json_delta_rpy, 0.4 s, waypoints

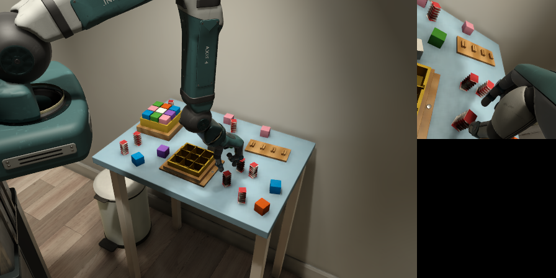R 510 44 78, 0 -1 -100, 100 8 0, 18, tips 15 24 124, 15 69 126, 6 44 74. Base. Camera 103 -634 743, 36 72 -59, 90 -44 2

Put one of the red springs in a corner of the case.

{"arm": {"position": {"x": 0.4, "y": 0.0, "z": -30.6}, "rotation": {"roll": -0.3, "pitch": -0.3, "yaw": 0.7}, "thumb": {"thumb_x": 0.1, "thumb_y": -0.2, "thumb_z": 0.0}, "index": {"index_x": -0.1, "index_y": 0.2, "index_z": 0.0}, "middle": {"middle_x": -0.1, "middle_y": -0.1, "middle_z": 0.0}}}
